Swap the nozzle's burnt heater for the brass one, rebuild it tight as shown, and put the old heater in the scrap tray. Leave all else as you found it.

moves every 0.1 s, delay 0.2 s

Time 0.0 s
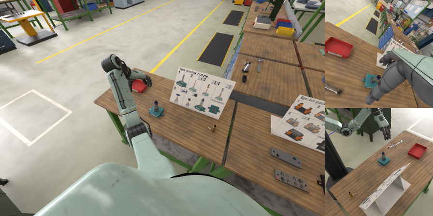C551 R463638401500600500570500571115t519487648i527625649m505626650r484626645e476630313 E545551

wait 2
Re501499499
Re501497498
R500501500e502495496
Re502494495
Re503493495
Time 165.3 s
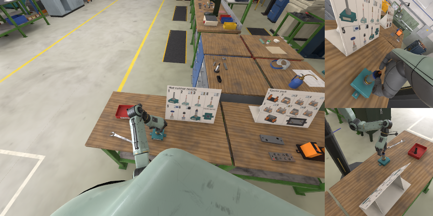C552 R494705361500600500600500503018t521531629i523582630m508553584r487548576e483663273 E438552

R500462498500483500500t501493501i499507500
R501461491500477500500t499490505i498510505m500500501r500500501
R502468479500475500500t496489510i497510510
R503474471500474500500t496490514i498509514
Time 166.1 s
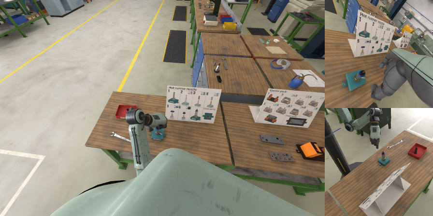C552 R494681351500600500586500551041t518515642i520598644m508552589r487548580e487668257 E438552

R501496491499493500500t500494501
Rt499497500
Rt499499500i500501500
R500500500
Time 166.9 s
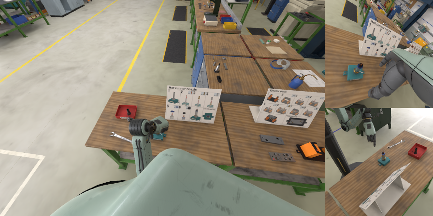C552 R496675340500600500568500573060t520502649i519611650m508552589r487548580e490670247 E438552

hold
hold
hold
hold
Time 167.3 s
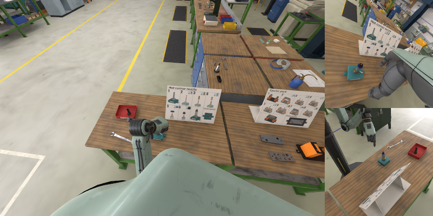C552 R496675340500600500568500573060t520502649i519611650m508552589r487548580e490670247 E438552

hold
hold
hold
hold
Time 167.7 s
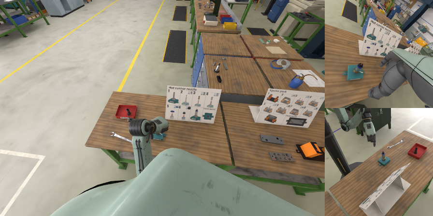C552 R496675340500600500568500573060t520502649i519611650m508552589r487548580e490670247 E438552

hold
hold
hold
hold
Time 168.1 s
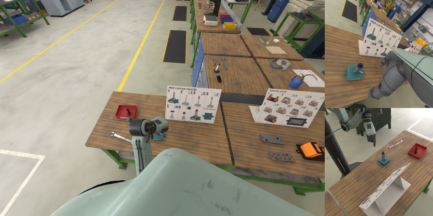C552 R496675340500600500568500573060t520502649i519611650m508552589r487548580e490670247 E438552

done
